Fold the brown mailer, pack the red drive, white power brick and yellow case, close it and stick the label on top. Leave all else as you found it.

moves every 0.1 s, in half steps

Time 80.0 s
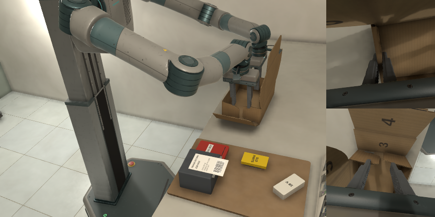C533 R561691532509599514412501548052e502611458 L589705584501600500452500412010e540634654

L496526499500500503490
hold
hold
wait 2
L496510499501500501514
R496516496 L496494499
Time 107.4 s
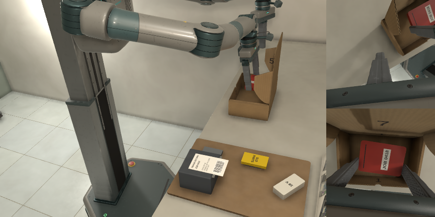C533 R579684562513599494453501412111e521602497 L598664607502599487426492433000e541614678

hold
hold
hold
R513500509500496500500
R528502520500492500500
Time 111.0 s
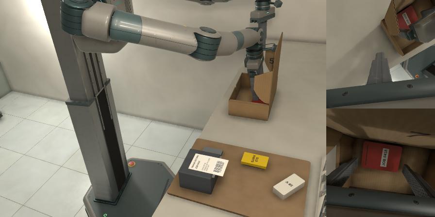C533 R587696566514599497460503409120e520610509 L598664607502599487426492433000e541614678

R468360464500500503500
R436398424502500507500
R406440389503500511500
R383476358506500514500e455500328
R374492344505500515500e436504320
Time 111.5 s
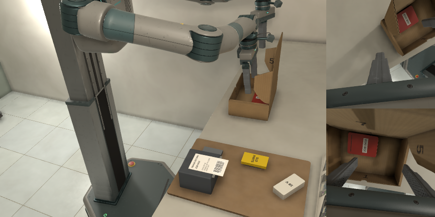C533 R572680548510600499460503408120e518599484 L598664607502599487426492433000e541614678

R380502337505502515500e424508327
R398502334503506511500
R428504328502512510500
R460504322500518506500
R496504315499526501500
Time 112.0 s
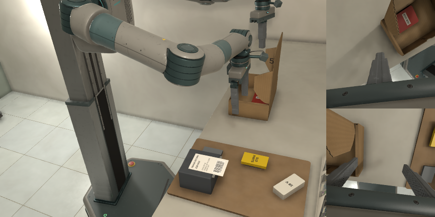C533 R556681515504600500453502412120e501599452 L598664607502599487426492433000e541614678

R526504309496532499500
R546504305496536496500
R554504304494536495500
R558502303493538493500
R560502304493538493500
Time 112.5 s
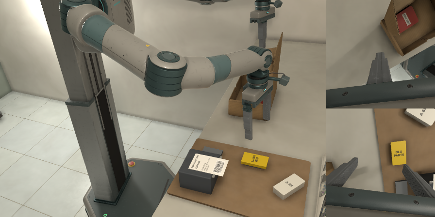C533 R565682475506600496433501426120e488597438 L598664606502599487426492433000e541614678

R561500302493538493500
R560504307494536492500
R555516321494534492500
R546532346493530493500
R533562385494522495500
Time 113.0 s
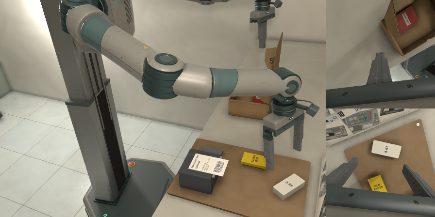C533 R576685438508599491417502444120e487598437 L598664606502599487426493433000e541614678

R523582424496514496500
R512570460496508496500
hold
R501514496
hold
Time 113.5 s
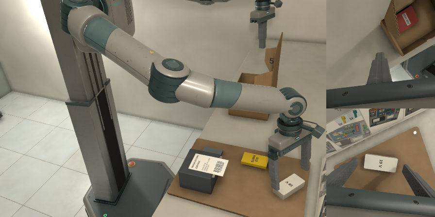C533 R579696431509599489414502448120e490604441 L598664606502599487426493433000e541614678

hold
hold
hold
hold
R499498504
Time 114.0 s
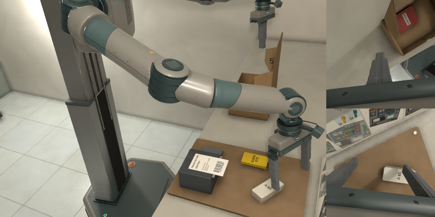C533 R579696431509599489415502448120e490604441 L598664606502599487426492433000e541614678

hold
hold
hold
hold
R450498496507500504500
R405500490513500509500
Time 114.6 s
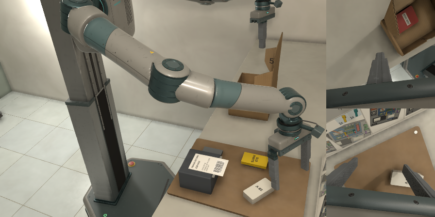C533 R579696431509599489415502448120e489604441 L598664606502599487426492433000e541614678

R366500482519500512500
R360500482519500512500
R395498489516500509500
R439498496
hold
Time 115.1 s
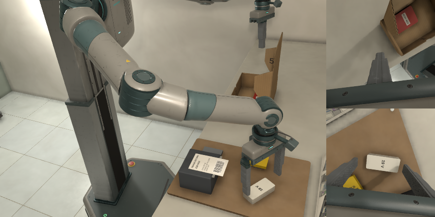C533 R556696429503600500414503448120e472603427 L598663606502599487426493433000e541614678

R493498502
hold
hold
hold
hold
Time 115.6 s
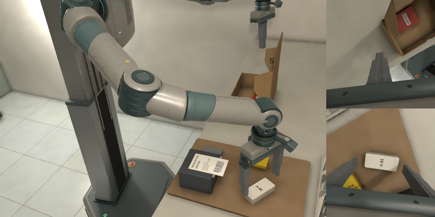C533 R555696429502600501414502448120e471603427 L598664606502599487426493433000e541614678

R496496499
hold
hold
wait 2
R499502499
R499522499500498500500
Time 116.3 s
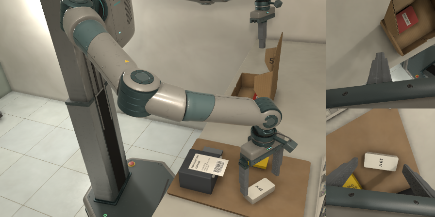C533 R555696428502600501414502448120e471603427 L598664606502599487426493433000e541614678

R497546500
R499556501
R499550501
R499532501
R497516500
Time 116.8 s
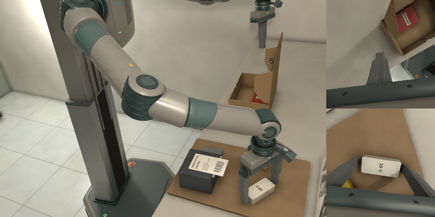C533 R555705428502600501415502448120e473608429 L598664606502599487426493433000e541614678

hold
hold
hold
R499498501500500500470
R499500501
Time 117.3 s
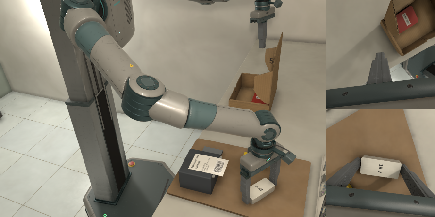C533 R555706428502600501415502448097e473608429 L598664606502599487426493433000e541614678

hold
hold
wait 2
R497488503
R496468504
R495418506
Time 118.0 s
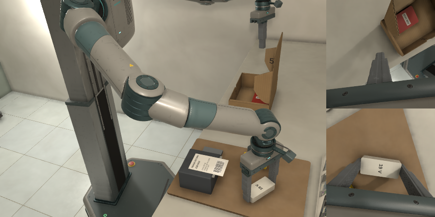C533 R555704429502600501415502447097e473608429 L598664606502599487426492433000e541614678

R495374512500498500500e489434474
R494362540500494500500
R492382576500486500500
R489424621500478500500
R488458655500472500500
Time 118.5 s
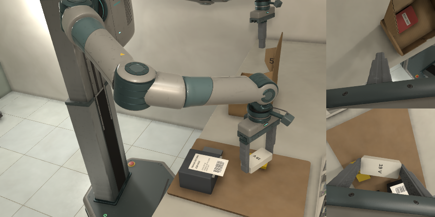C533 R554682442503600501420503441097e470596424 L598664606502599487426493433000e541614678

R485482679501468501500
R485490688501466501500
R484494692501464501500
R484496692500464500500e573512557
R484496692500464500500e582510568
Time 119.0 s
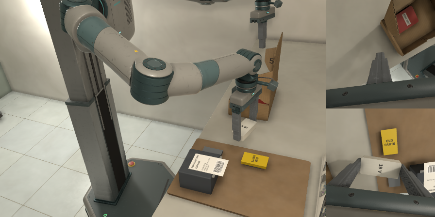C533 R552681480502600501436502423097e480598431 L598664606502599487426493433000e541614678

R484496692501464501500
R488496690501466501500
R494496690501470501500
R506498688500474500500
R520500684501478499500
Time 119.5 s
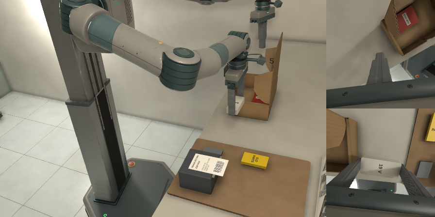C533 R552681519501600501455501411097e498600449 L598664606502599487426493433000e541614678

R540504680501484499500
R554506677
R567506675
R574506673501498499500
R578506671
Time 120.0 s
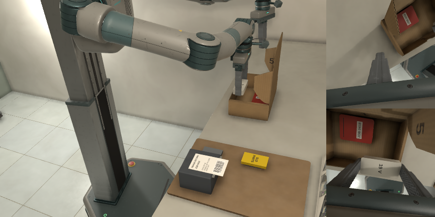C533 R565683555500600501460501408097e516603480 L598664607502599487426492433000e541614678

R574506663
R552504616
R526500564
R510498519
hold
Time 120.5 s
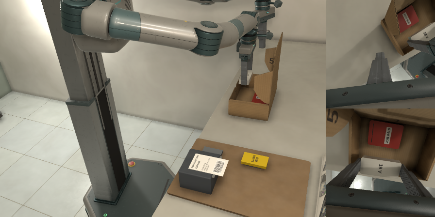C533 R574684573501600502460502408097e521604505 L598664607502599487426492433000e541614678

hold
hold
R500532500
R501568499
R501598496
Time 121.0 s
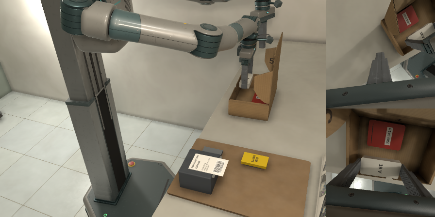C533 R575688573501600502460502408097e521606506 L598664607502599487426492433000e541614678

R503602494
R501588496
R500568497
R499544499
R496526499
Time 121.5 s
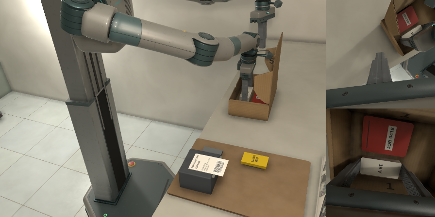C533 R575707573501600502460502408097e518616511 L598664607502599487426492433000e541614678

R497512497
R497504497500500500510
R497500497500500500509
hold
hold
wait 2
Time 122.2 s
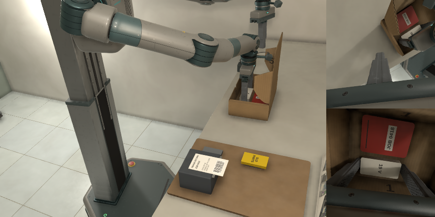C533 R575708573501600502460502408106e518617512 L598664607502599487426492433000e541614678

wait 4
R499490499
R499476499
R499432499
R497388495
R490358481
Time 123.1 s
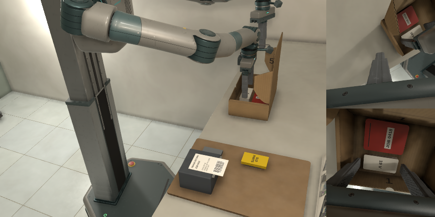C533 R576697572501600502460502408106e519612509 L598664607502599487426492433000e541614678

R476360460
R454396416
R435440375
R419476339
R412494325
